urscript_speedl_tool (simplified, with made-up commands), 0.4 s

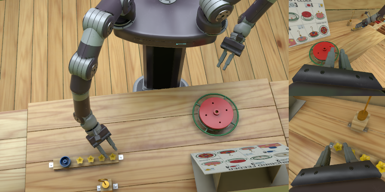R -181 1524 422, 45 72 -52, -76 1 -65, 43. L 323 1362 765, -48 45 -76, -84 1 54, 18. Base. Camera 1589, -2 91 41, 100 2 0

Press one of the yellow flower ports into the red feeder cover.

right: speedl(in_tool([0.009, 0.001, 0.027, 0.00, 0.00, 0.00]), a=5)
right: rq_move(140)
left: speedl(in_tool([0.000, 0.000, 0.000, 0.00, 0.00, 0.00]), a=5)
left: rq_move(206)
set_base([0.000, 0.000, 0.000])
